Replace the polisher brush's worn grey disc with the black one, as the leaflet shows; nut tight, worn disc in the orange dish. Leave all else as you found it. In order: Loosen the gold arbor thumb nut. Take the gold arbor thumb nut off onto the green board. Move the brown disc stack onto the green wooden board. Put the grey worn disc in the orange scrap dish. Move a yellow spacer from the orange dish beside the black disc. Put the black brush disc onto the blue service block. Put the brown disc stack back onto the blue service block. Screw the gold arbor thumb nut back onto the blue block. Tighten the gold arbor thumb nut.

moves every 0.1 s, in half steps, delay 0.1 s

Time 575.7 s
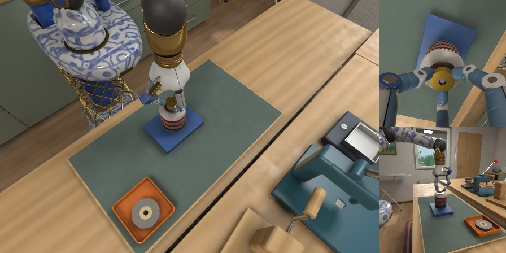C562 R492617330500600500448500585029t500477646i520511645m480511646e471534406

R500500500500496500500t500503499i496498499m504497499
R500500500500494500500t500499500i501500500m499500500
Rt500499500i501500500m499501500
R500500500500492500500t500498500i502501500m499501500
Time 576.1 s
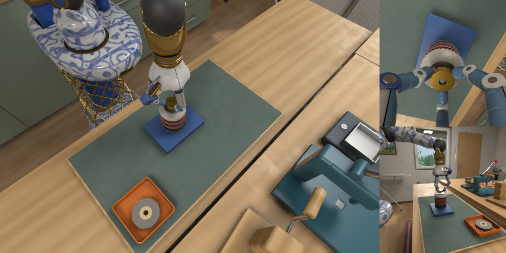C562 R492617330500600500446500584031t500476646i520512646m479511646e471534406

R500500500500454500500t500498500i502501500m498501500
R498500499500412500500t500497500i503502500m497502500
R498498499500394500500
R500498500499388502500t500498500i502501500m497502500e474478484
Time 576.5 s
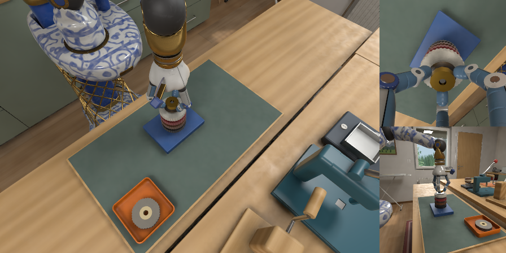C562 R492617330500600500421500562037t500473646i523513646m477513646e468531404

R500498500499390502500t500498500i502501500
R500500500500390500500m498501500
R498498499500390500500m499501500
R500498500500390500500
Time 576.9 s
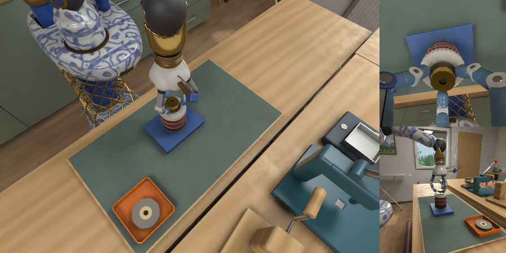C562 R492617330500600500401500483043t500471646i525515646m474514646e462526400

R500500500500390500500
R500500500500390500500e478488483
R500498500500390500500
R500498500500388500500
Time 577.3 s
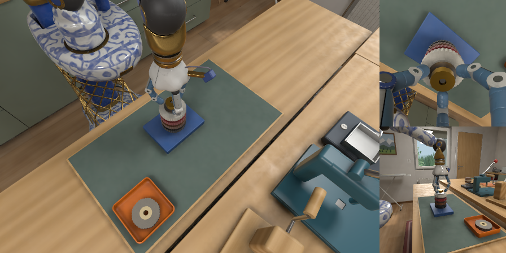C562 R492617330500600500446500416044t500470646i526515646m474515646e456523396

R498498499500388500500
R500500500499392502500
R500500500499392502500
R500500500502390501500
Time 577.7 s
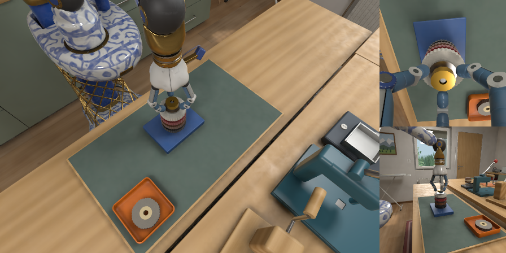C562 R492617330500600500525500403044t500470646i526515646m474515646e451520393

R500498500502388501500e486496486
R500500500500388500500
R500500500500390500500
R498500499499390502500
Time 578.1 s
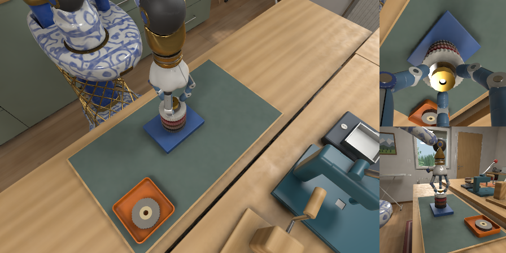C562 R492617331500600500589500454044t500470646i526515646m474515646e448519389

R500498500499388502500
R500498500500388500500
R500500500500390500500
R500500500500390500500
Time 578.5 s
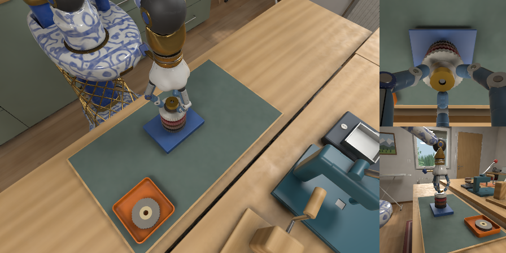C562 R492617330500600500594500534044t500470646i526515646m474515646e444519386

R500500500500390500500e490500492
R498500499500390500500
R500498500499390502500
R500498500499390502500
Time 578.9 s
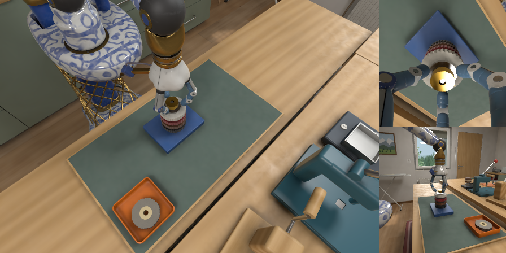C562 R492617330500600500538500592044t500470646i526515646m474515646e441519383

R500500500500388500500
R500500500500396500500
R500500500498436499500
R500500500498478499500
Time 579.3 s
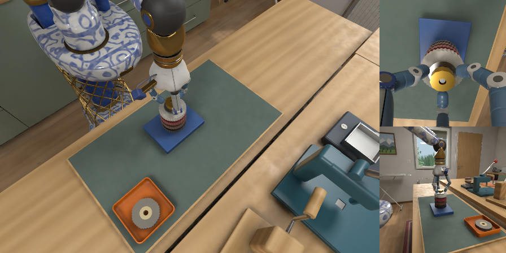C562 R492617330500600500460499592044t500470646i526515646m474515646e439519380

R498498499500496500500
hold
R500500500
hold
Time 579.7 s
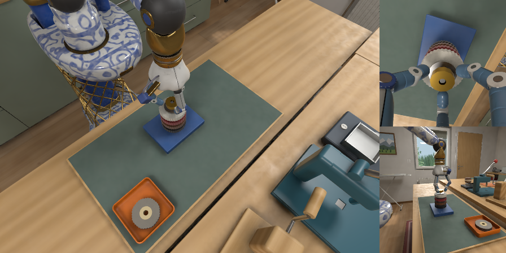C562 R492617330500600500451500587044t500470646i526515646m474515646e438518380

hold
R500500500500498500500t500504500i496498500m504497500
R500500500500496500500t500510500i491495500m509495500
Rt500511500i491495500m510494500
Rt500502500i497498499m504498499
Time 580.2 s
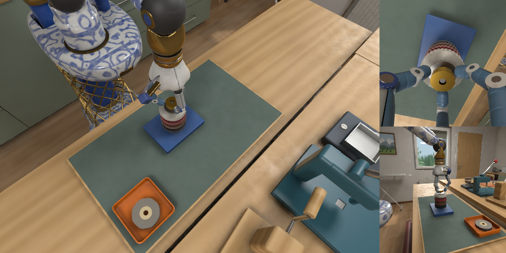C562 R492617330500600500449500586032t500476646i521512646m479512647e438518380

Rt500505497i492495496m509495495
R500500500500506500500t500511494i485491492m516491491
R500500500500546500500t500514493i483490490m517490490
R498498499501588498500t500513494i483491491
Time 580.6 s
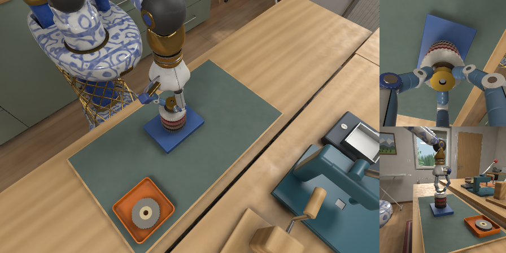C562 R492617330500600500451500587030t500477646i520511646m480512646e438518380

R500498500501608498500m516490491
R500498500500612500500
R500498500500612500500e519500518
R500498500501614498500
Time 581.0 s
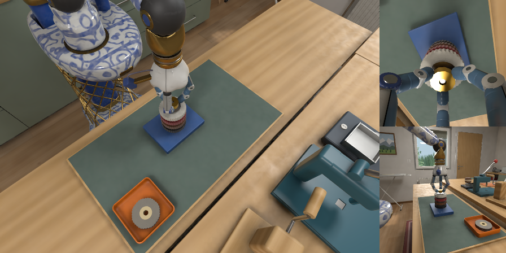C562 R492617330500600500521500598029t500477646i520511646m480512646e440518382

R499498502501612498500
R500498500500612500500
R500498500500610500500
R500498500500612500500
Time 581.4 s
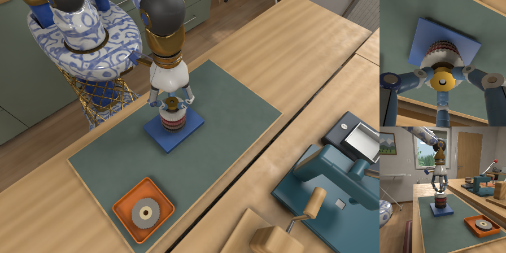C562 R492617330500600500587500550029t500477646i520511646m480511646e444519386

R500498500501612498500
R500498500501612498500
R500498500501612498500e519504518
R500498500500612500500
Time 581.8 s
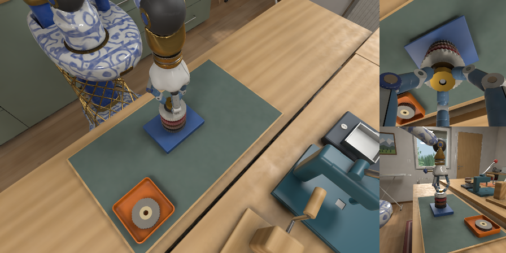C562 R492617330500600500595500469029t500477646i520511646m480511646e447519388

R499498502500612500500
R500498500500612500500
R500498500500612500500m516489492
R500498500500612500500
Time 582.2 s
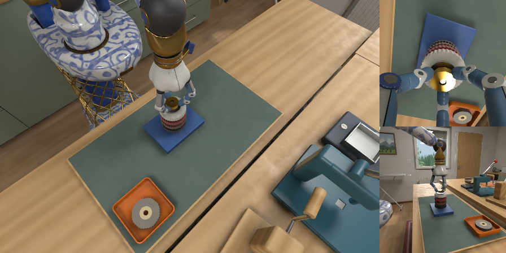C562 R492617330500600500541500409029t500477645i520511646m480511646e451520392

R499498502499612497500e522508521
R499498502498612499500
R499498502500612500500
R500498500500612500500
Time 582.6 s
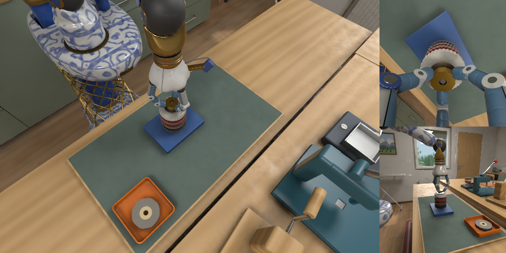C562 R492617330500600500460500408029t500478645i520512646m480511646e456522396

R498500499500612500500
R499500502500612500500
R499500502500612500500e529520524
R499498502498612499500
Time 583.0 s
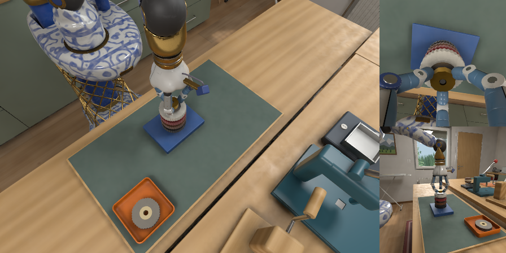C562 R492617330500600501405500468029t500477645i520511646m480511646e461525399

R499498502498614499500
R500500500500614500500
R500500500500610500500
R500500500500602500500e532530518
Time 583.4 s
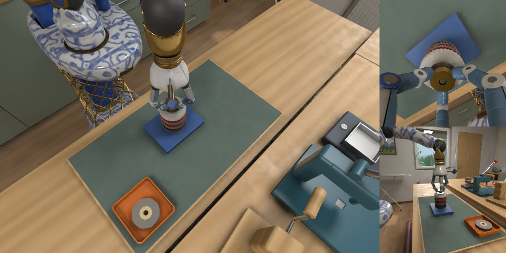C562 R492617330500600500413500550029t500477646i520511646m480511646e467530404

R499500502500566500500
hold
hold
hold
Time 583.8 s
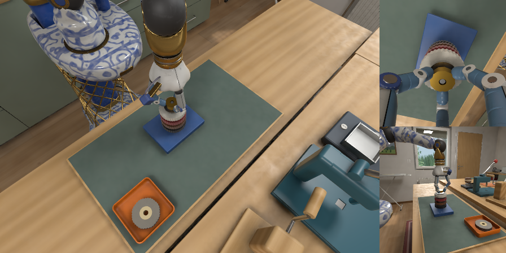C562 R492617330500600500448500585029t500477646i520511646m480511646e471534406

R500498500500498500500t500507497i491496496m508495496
R500498500500496500500t500501500i500500501m501500500
R500500500500496500500t500499500i501500500m499500500
R500500500500490500500t500498500i501500500m499501500
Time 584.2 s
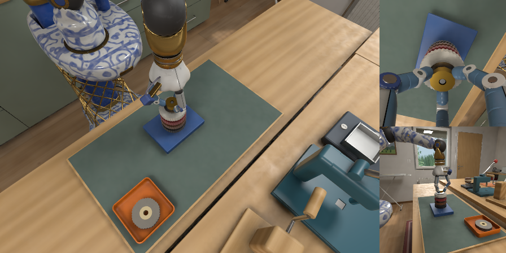C562 R492617330500600500446500584032t500476646i521512646m479511646e471534406

R500500500500452500500t500498500i502501500m499501500
R500500500500412500500t500498500i502501500m498502500
R498498499500394500500t500497500i503501500m497502500
R498498499500390500500t500499500
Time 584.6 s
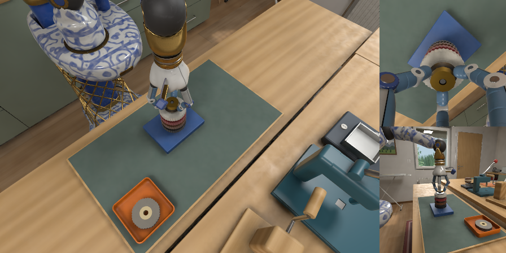C562 R492617330500600500410500543038t500473646i523513646m477513646e466530403

R500498500500390500500t500498500i502501500m497502500
R500500500499390502500i502501500e476482485
R500500500499388502500t500498500i501501500
R500498500500390500500i501501500
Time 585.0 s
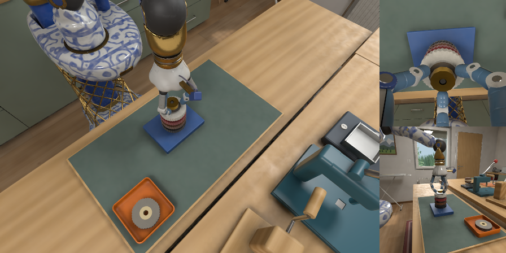C562 R492618330499600500404499473042t500471646i526514646m475515646e462526400

R498498499500390500500
R498498499500388500500
R500500500500390500500
R500500500500392500500e482492485
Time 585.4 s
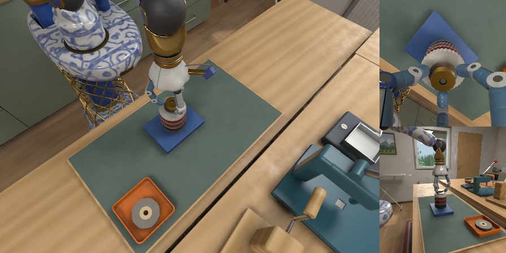C562 R492617330500600500455500411044t500470646i526515646m474515646e456522396

R500500500500390500500
R500498500499390502500
R498498499499390502500
R500500500502390501500
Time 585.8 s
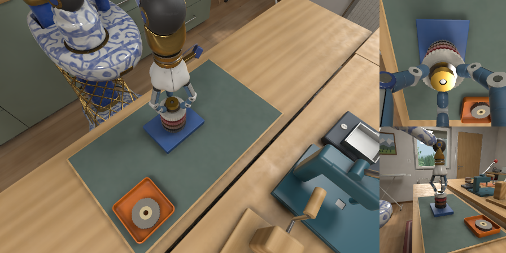C562 R492617330500600499535499406044t500470646i526515646m474515646e451520393

R500500500502390501500
R500498500500388500500
R500498500500388500500
R500500500499390502500
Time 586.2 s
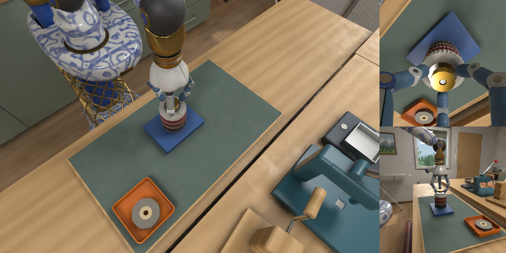C562 R492617331500600500593500463044t500470646i526515646m474515646e447519389

R500500500499390502500e491498490
R500500500500388500500
R500500500500388500500
R498500499500390500500
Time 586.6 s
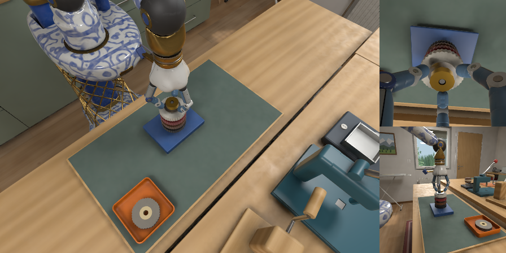C562 R492617330500600500590500543044t500470646i526515646m474515646e444519386

R500498500499390502500
R500498500499388502500
R500500500500390500500
R500500500500390500500
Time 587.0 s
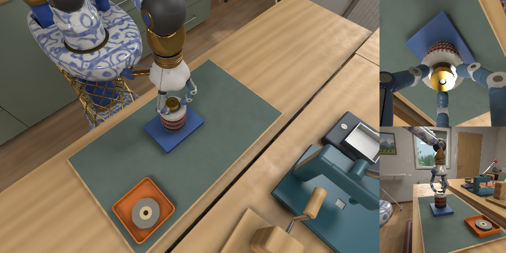C562 R492617330500600500529500596044t500470646i526515646m474515646e441518383

R500500500500388500500e490500492
R500500500500396500500
R500498500500434500500
R498498499
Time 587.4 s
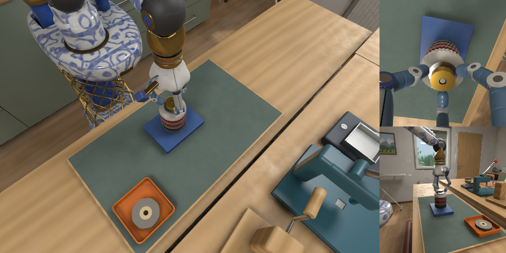C562 R492617330500600500455500589044t500470646i526515646m474515646e439518380

R500500500500496500500
R500500500
hold
Rt500501500i498499500m502499500
R500500500500498500500t500507500i493496500m507496500
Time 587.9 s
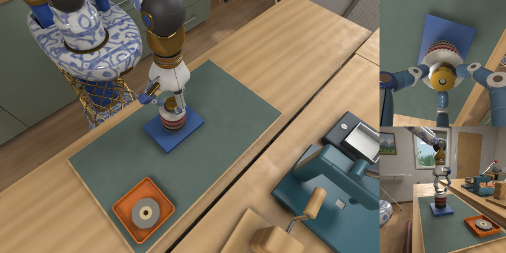C562 R492617330500600500451500587044t500470646i526515646m474515646e438518380

R500500500500496500500t500511500i490495500m510494500
Rt500506500i496498500m504498500
Rt500503498i494497497m506497497
Rt500508496i487493493m513493493
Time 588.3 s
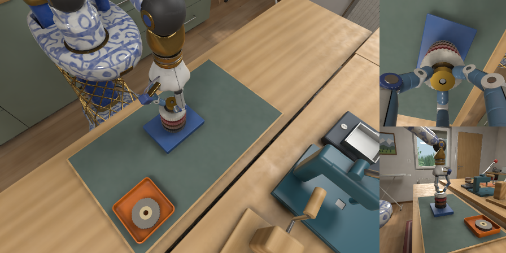C562 R492617330500600500449500586032t500476647i521512647m479512647e438518380

R500500500500506500500t500513494i481489490m519489490
R500498500500546500500i482490491
R500498500500588500500m517490491
R500498500500608500500i483491491
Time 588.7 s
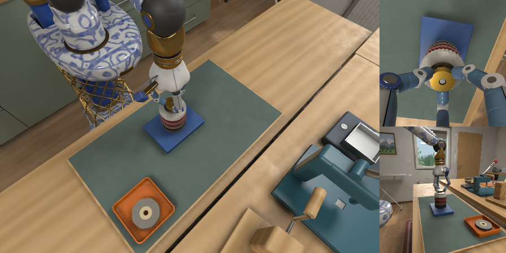C562 R492617330500600500470500595029t500477646i520511646m481511646e439518380

R500498500500612500500
R498498499500612500500
R498498499501614498500
R498500499501612498500e517500517
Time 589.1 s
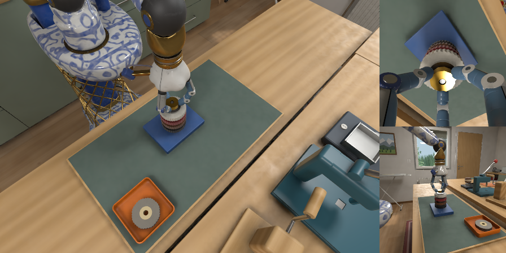C562 R492617330500600500550500586029t500477646i520511646m481511646e441518383

R500498500500612500500
R500498500500612500500
R500500500500612500500
R497500501500612500500
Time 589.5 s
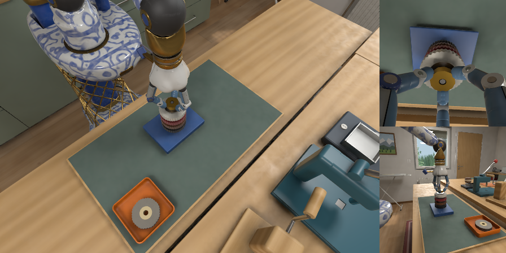C562 R492618330500600500598500520029t500477646i520511646m481512646e445519386

R499498502500612500500
R500498500501612498500
R500500500501612498500
R499500502500612500500e521506518
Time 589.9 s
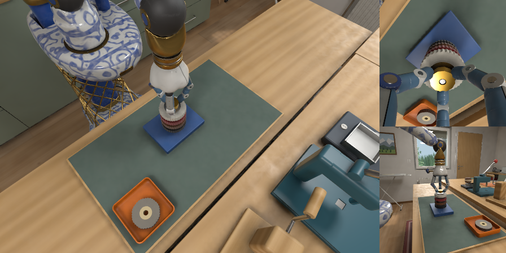C562 R492618330500600500581500441029t500477646i520511646m481511646e448519389

R499500502500612500500
R500500500500612500500m516489491
R500500500500612500500
R499500502500612500500
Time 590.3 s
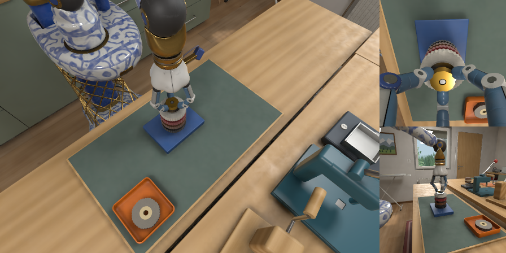C562 R492618330500600500511500401029t500477646i520511646m481511646e452521392

R499500502499612497500e523510524
R499500502498614499500
R499500502500612500500
R500500500500612500500
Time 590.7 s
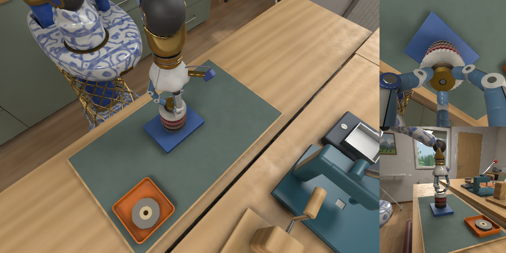C562 R492618330500600500433500426029t500477646i520511646m481511646e457523397

R500500500500612500500
R499500502500614500500
R500500500500612500500
R500500500500612500500e532526523
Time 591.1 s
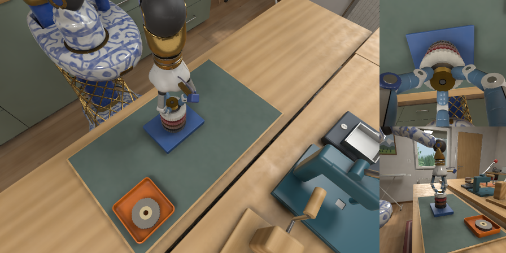C562 R492618330500600500400500500029t500477646i520511646m481511646e462526400

R500500500500612500500
R499500502500610500500
R500500500500602500500
R500500500500566500500
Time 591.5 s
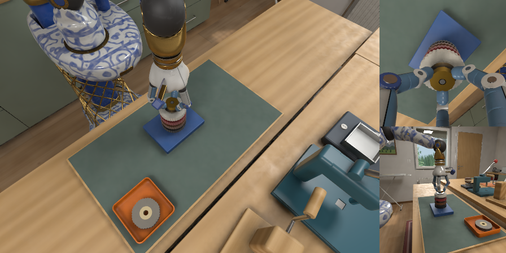C562 R492618330500600500431500573029t500477646i520511646m481511646e469532405

hold
R500500500500504500500
hold
hold
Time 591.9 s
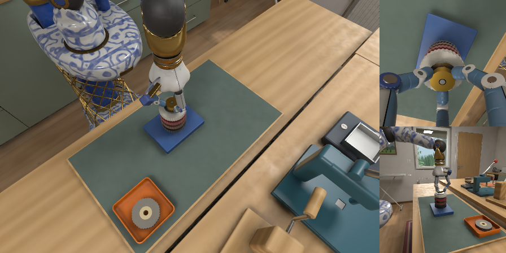C562 R492618330500600500448500585029t500477646i520511646m481511646e471534406

R500500500500496500500t500510496i487494494m512492494
R500500500500494500500t500503498i495498498m504497498
Rt500499500i501500500m500501500
R500500500500492500500t500499500i501500500m499501500
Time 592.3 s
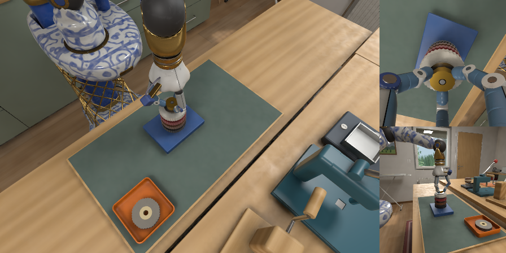C562 R492618330500600500445500584031t500476646i520511646m480511646e471534406

R500500500500454500500t500498500i502500500m499501500
R498500499499414502500t500498500i502501500m498501500e481482489
R500498500499394502500t500496500i503501500m497502500
R500498500500392500500t500497500
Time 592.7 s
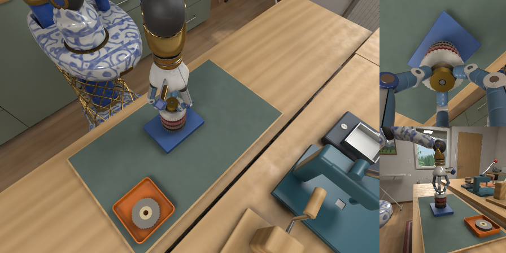C562 R492618330500600500415500553036t500473646i523512646m477512646e468531404

R498498499500390500500i502502500m497502500
R500500500500390500500i502502500
R502500501500390500500t500499500
R500498500500392500500t500499501e477484483
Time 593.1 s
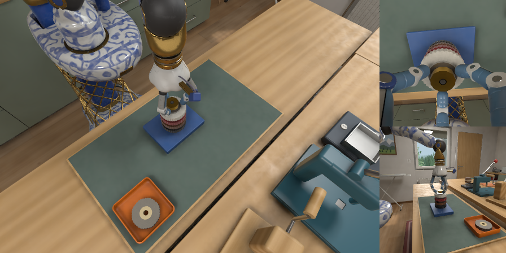C562 R492618330500600500403500474042t500471646i525514646m475514646e462526400

R498498499500392500500
R498498499500398500500m499501500
R500498500500436500500
R500500500
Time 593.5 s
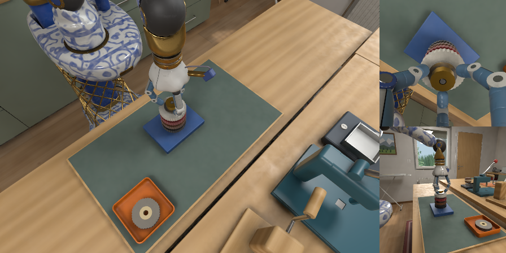C562 R492618330500600500447500415044t500470647i526515646m474515646e456523396

hold
hold
R500500500500498500500t500503500i498499500m502499500
R500500500500494500500t500509500i493497500m507496500
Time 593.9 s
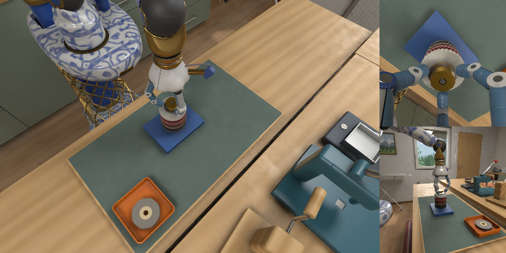C562 R492618330500600500451500413044t500470647i526515646m473515646e456523396

Rt500512500i490495501m510494501
Rt500505500i492495500m509495500
Ri499499500m501500500
R500500500500508500500t500509496i491495495m508495495
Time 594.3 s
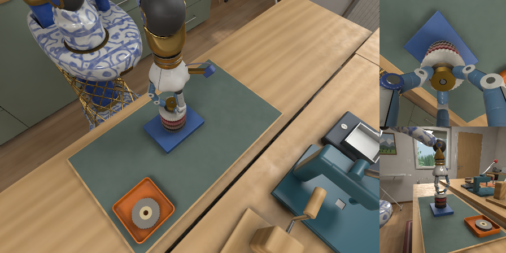C562 R492618330500600500453500412032t500476648i521512648m479512648e456522396

R500500500500542500500t500516493i483490491m516491491
R500500500500580500500t500520490i478487487m522487487
R500498500500598500500t500519491m520487488
R498498499500600500500e528518521
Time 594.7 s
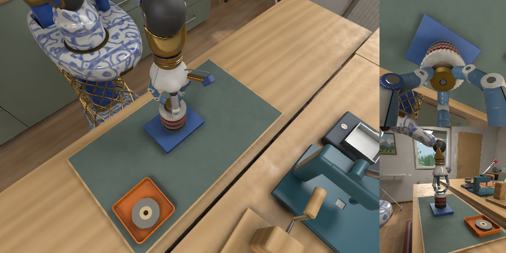C562 R492618330500600500422500437029t500478647i520511647m481512646e457523397

R498498499500602500500
R498498499500594500500i478489488
R498498499500558500500
R498498499500524500500i476491488m517484489
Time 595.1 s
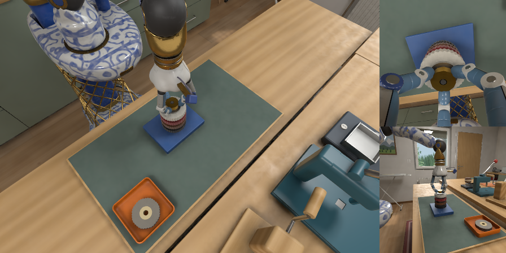C562 R492618331500600500400500501029t500478647i522510646m482513646e463527401

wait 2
Rt500514494i481493491m513489492
R498496499t500505498i493498498m504496498
Rt500499500i501500500m499500500
R498494499t500499500m499501500
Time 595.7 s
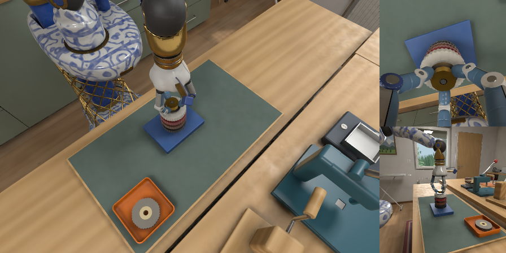C562 R492618331500600500400500506031t500477647i523510647m482514646e464528402

R498478499t500499500i501501500m499501500
R498458499t500499500i501502500m498501500
R497440503t500495499i504504500m495502500
R493430508t500489499i508507499m489504500
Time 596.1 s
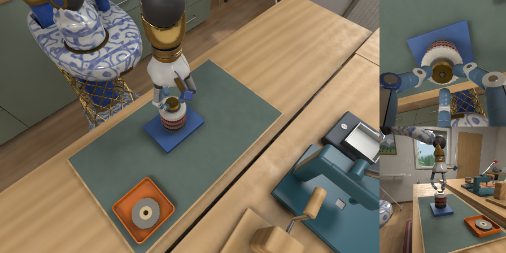C562 R492612330500600500400500506035t500474647i524511647m480515646e462526402

R480432518t500485499i512509499m485506500
R470440529t500484500i514510500m483507500
R460452538t500483500i515510500m483508500
R456464543t500483500i516510500m484509500e441466533
